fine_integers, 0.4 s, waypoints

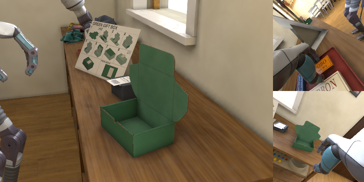R 478 -429 299, 22 8 -97, 91 33 24, 48, tips 22 24 153, 29 92 155, 5 92 154. L 329 755 27, 21 8 -97, -44 90 -2, 57, tips 21 -19 153, 30 -95 154, 6 -97 154. Base. Camera 895 -1093 535, -14 91 -38, 99 15 -1
47779,-42921,29923,17123,24533,2990,4814,2156,2363,15330,2948,9236,15516,549,9197,15400,32929,75471,2654,-6647,28364,502,5655,2139,-1927,15298,2955,-9543,15427,567,-9701,15427,0,0,0

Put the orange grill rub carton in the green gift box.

47857,-42807,29991,17117,24530,2973,4811,2115,2450,15271,2950,9231,15518,546,9213,15405,32906,75570,2025,-6654,28377,742,3283,2170,-3256,15210,2935,-8775,15376,569,-9014,15427,5,-7,-1
